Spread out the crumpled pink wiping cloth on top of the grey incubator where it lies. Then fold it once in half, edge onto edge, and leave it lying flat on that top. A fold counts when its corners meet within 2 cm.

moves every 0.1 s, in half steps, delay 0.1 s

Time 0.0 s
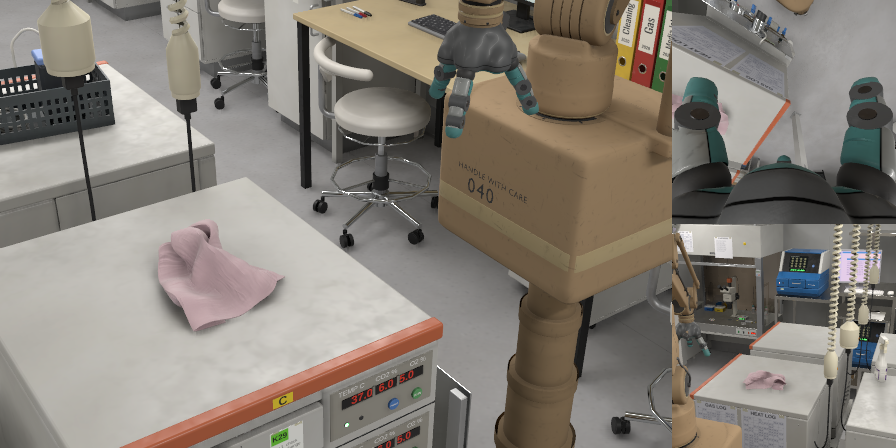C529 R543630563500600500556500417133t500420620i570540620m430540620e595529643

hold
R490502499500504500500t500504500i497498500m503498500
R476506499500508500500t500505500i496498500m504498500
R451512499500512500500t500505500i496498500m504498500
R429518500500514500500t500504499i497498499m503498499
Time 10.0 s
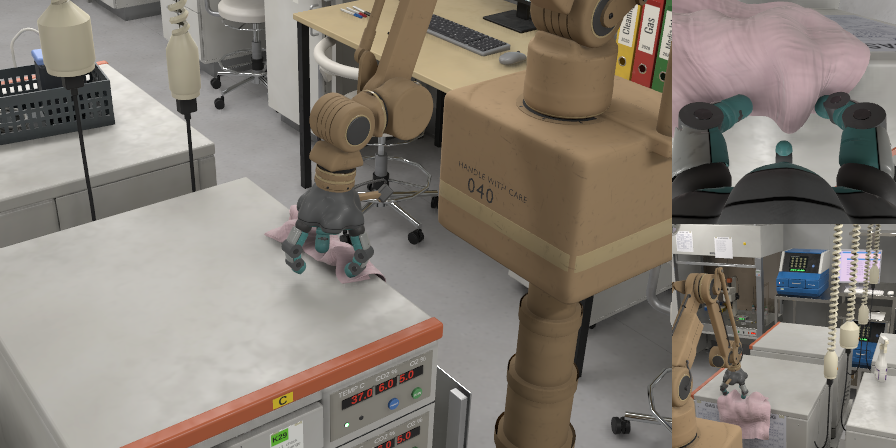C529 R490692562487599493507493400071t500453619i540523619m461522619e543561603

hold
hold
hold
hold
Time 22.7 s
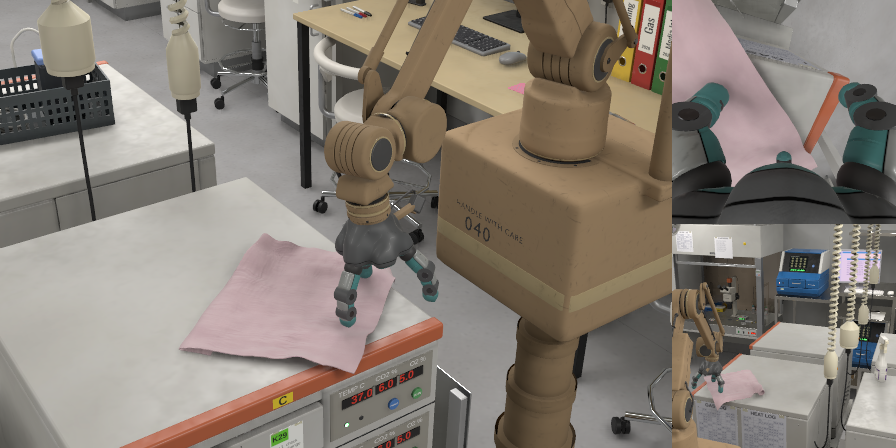C529 R510689534514599497530493405119t500430620i560535620m439535620e556574599

R500512500
R500510502
R500510502
R500510500
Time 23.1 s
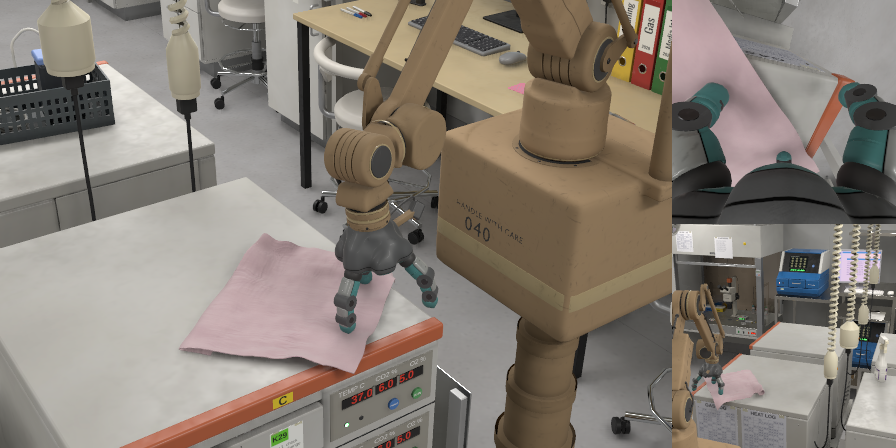C529 R510691534514599497530493405119t500430620i560535620m439535620e555575598

R500500500
R500498500
hold
hold
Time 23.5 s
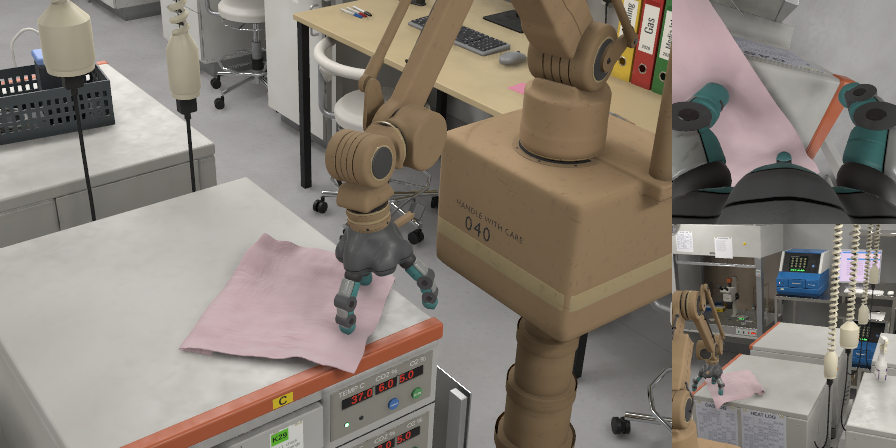C529 R510691535514599497530493405119t500430620i560535620m439535620e555575598

hold
Rm501500499
hold
R494502499500506500500
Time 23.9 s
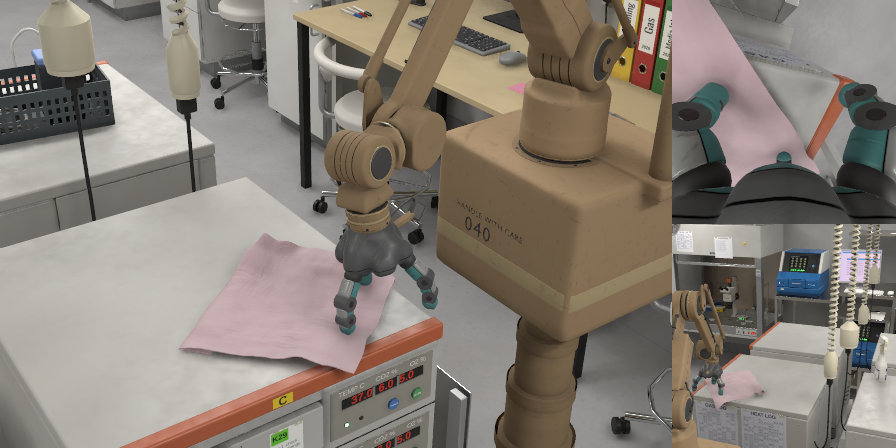C529 R510691535514599497530493405119t500430620i560535620m439535620e555575598

R487506496500514500500
R481506495500520500500
R475504495502524500500m500500501
R471504494502528500500
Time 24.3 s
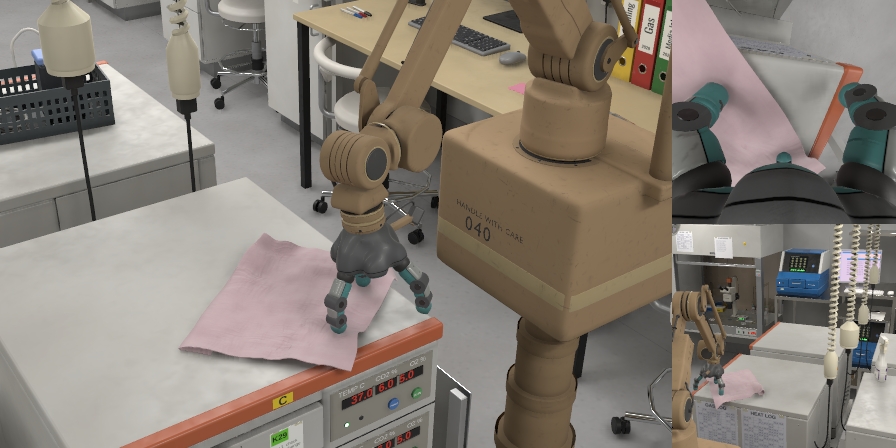C529 R508692534513599495520493402119t500430619i560535620m439535619e554576597

R471504494500530500500m500500501
R469504494500532498500
R467504495502534498500
R465504493502536498500
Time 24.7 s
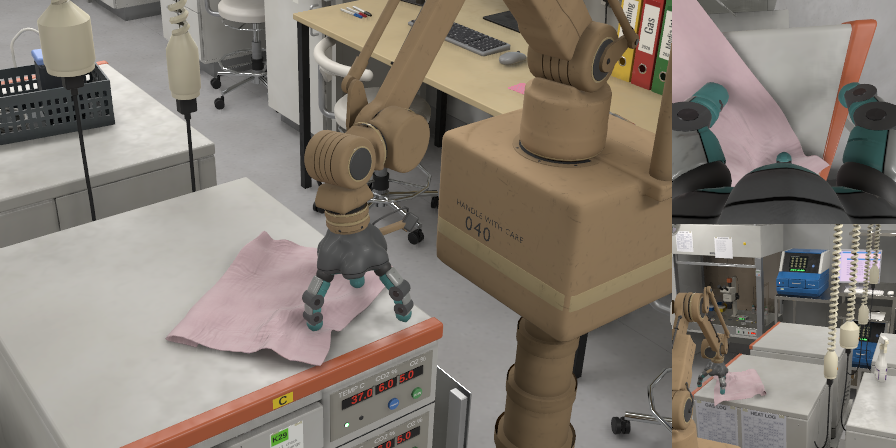C529 R501692532511599492495493400120t500430619i560535620m438536619e551578597

R465504493500536498500
R465504495500534498500m501499501
R465504497502532498500
R467504497502530498500
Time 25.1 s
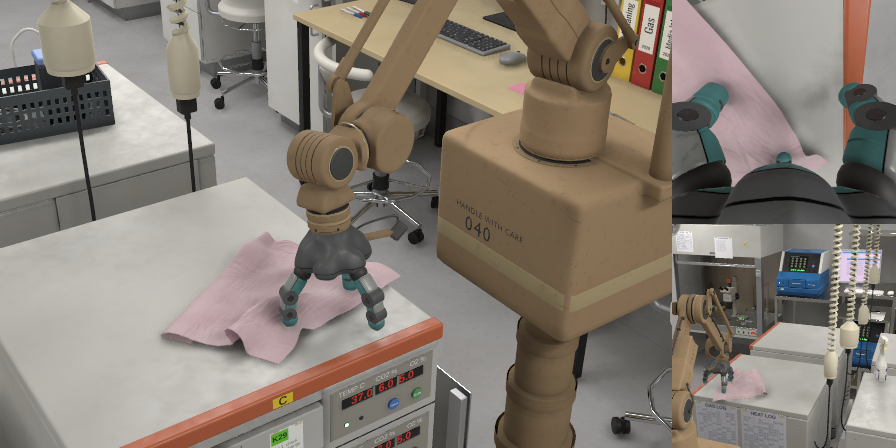C529 R495692531509599490474493404120t500430619i560535620m439535620e549579597

R469506496500530498500
R471506498500528498500
R474506500502524498500
R478506503502524498500
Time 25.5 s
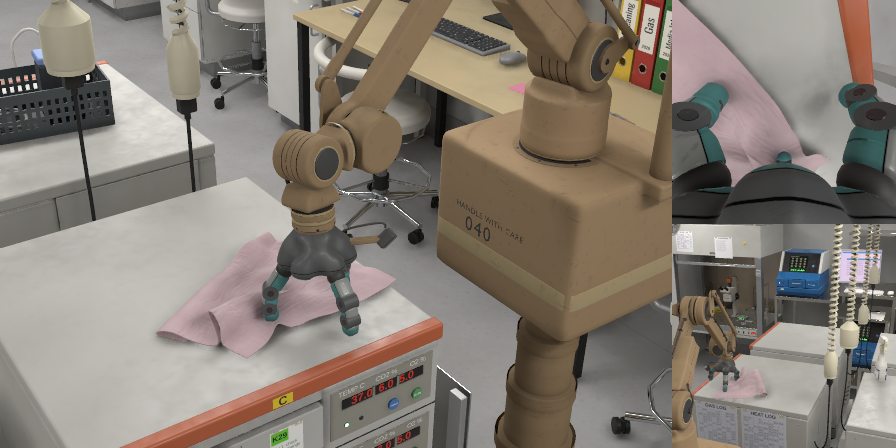C529 R488692530506599489453493412119t500430619i560535620m439535620e547581597

R483504506500526498500
R486504512499526496500
R488504514499526496500
R488504516500528498500
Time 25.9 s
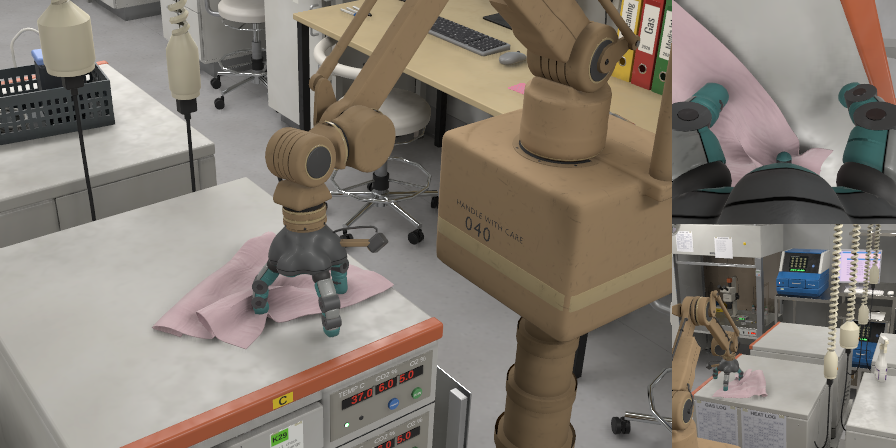C529 R485692532504599488438493422120t500430619i560535620m439535620e546581599

R486506516500530498500
R486504518499532496500m502499500
R485504520499532496500
R483506521500534498500t500499500
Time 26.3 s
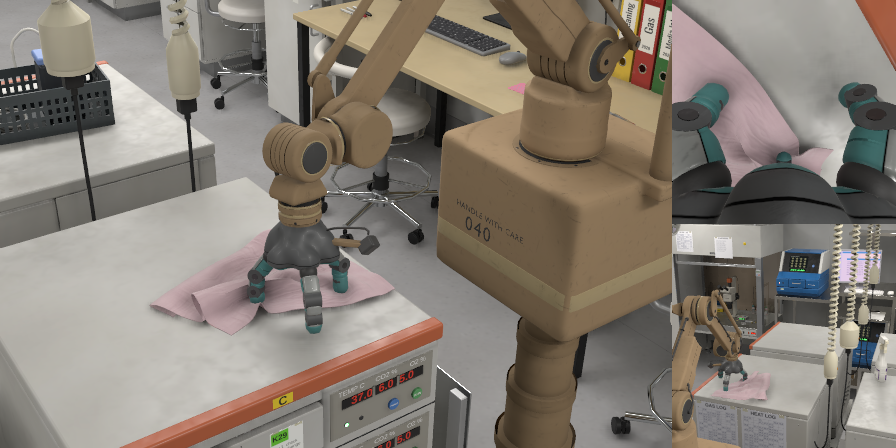C529 R483692535502599487425493435119t500430619i560535620m439535620e546580600

R483506523500536498500
R483504525498538498500
R483504525498538498500
R482504527500538498500
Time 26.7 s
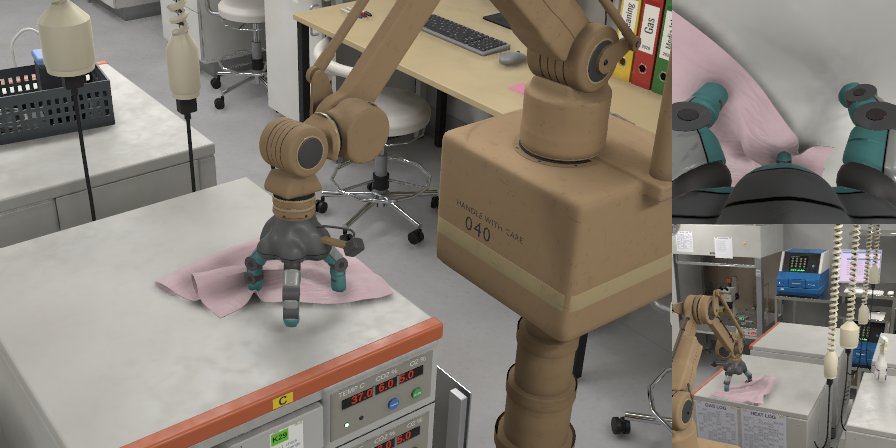C529 R479692540498599487409492459119t500429619i560535620m440535619e545579602

R482504527500540498500t500501501m500500501
R482504529498540498500
R482504529498538498500
R484506529498538498500t500501500
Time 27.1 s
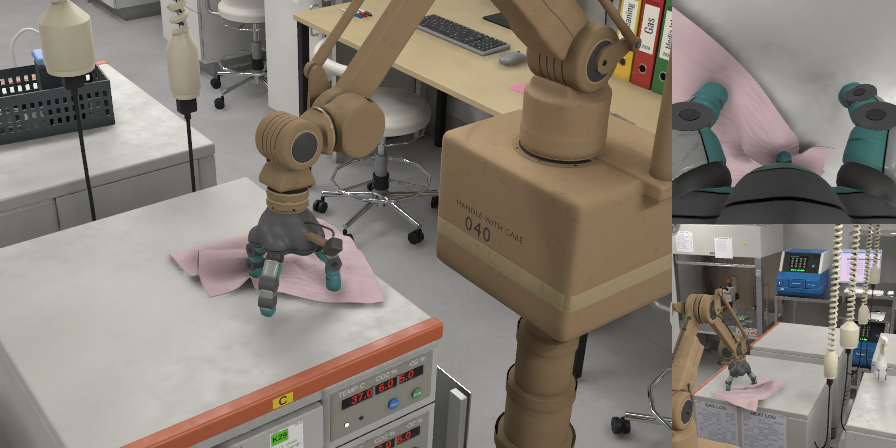C529 R475692546495599488401493485119t500429620i560535620m440535620e544578605

R484506529498538498500
R484506529498536498500i499499500m501499500
R486506528498534498500t500503501i495497501m505497501
R486506526498534498500t500504501i494496501m506496501
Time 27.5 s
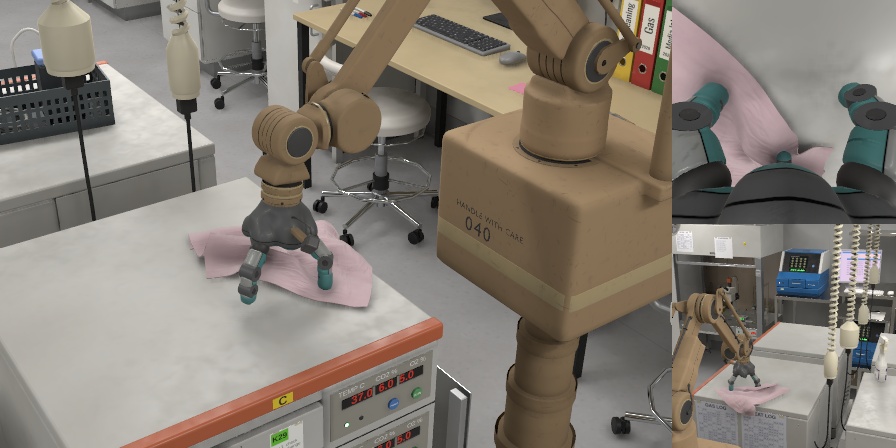C529 R473692550492599489401493508118t500430620i560535620m440535620e544577606

R488506526498532498500i496498501m504498501
R490506526498530500500t500502500i499499500
R489506524496528501500
R489506524496526499500m499501500
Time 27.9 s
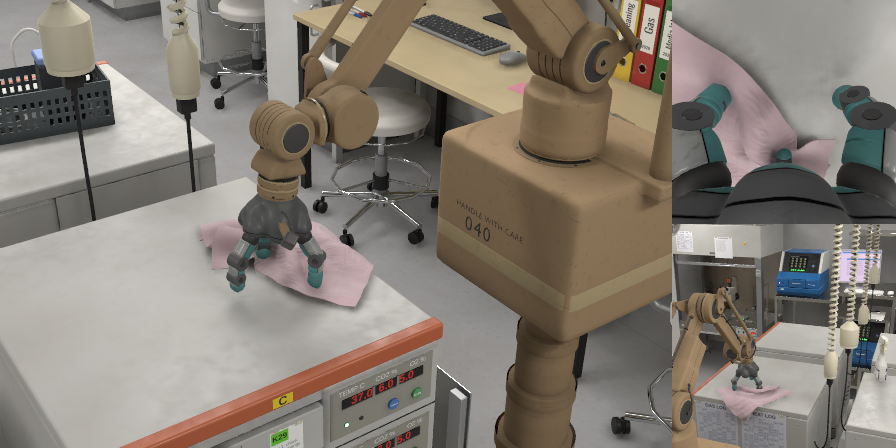C529 R470691556490599492405492529109t500432620i556532621m445532620e543577608

R491506523498526498500
R506506527498520500500
R525506533i501500499
R542506542
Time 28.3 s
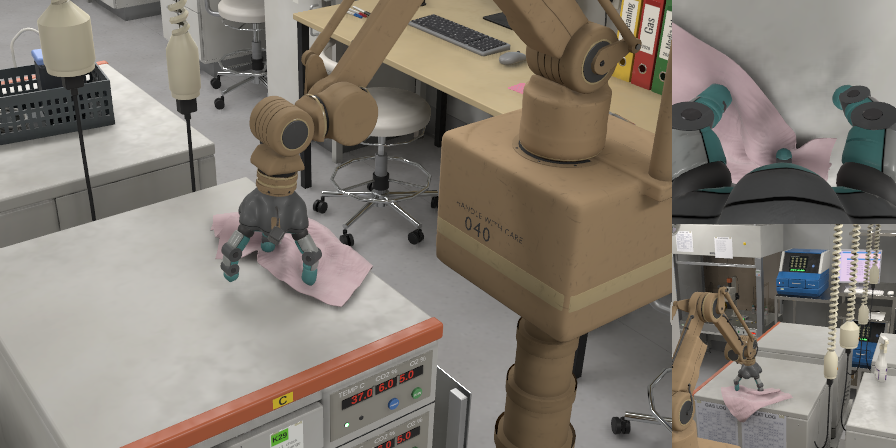C529 R470692560488599493410492543109t500433620i556532621m445532620e543576610

R551506547m498501500
R553506547
R548506542
R532506528
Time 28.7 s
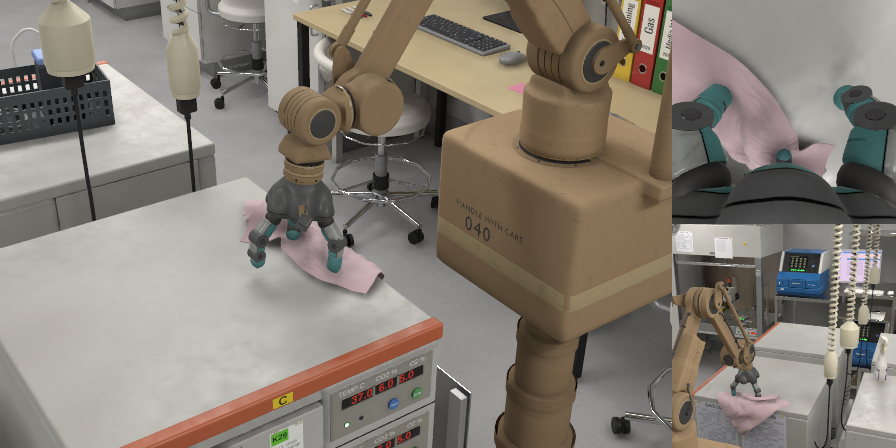C529 R480692570488599493410492543110t500433620i556532620m444532620e548570614

R516506512
hold
hold
R500506502
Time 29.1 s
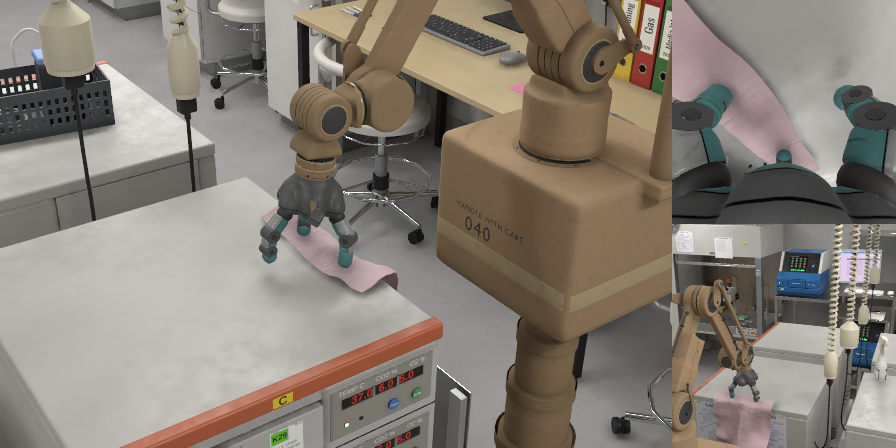C529 R483692572489599493410493543110t500433620i556533620m444533620e550568615

hold
hold
hold
hold
